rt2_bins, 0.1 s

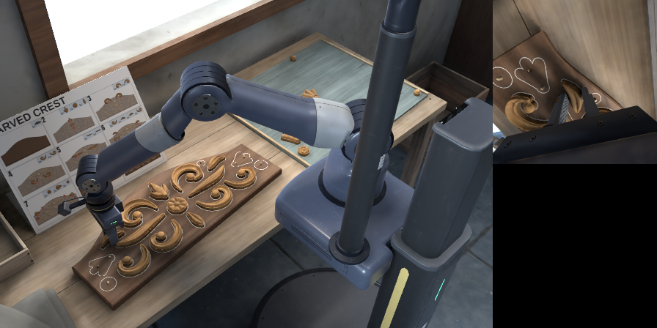R 423 484 40, 0 0 -100, 100 -8 0, 29. Base. Camera -435 801 1136, 53 -48 -70, -67 -74 0

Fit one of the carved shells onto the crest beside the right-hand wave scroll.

0 128 128 134 128 128 128 189 128 128 128
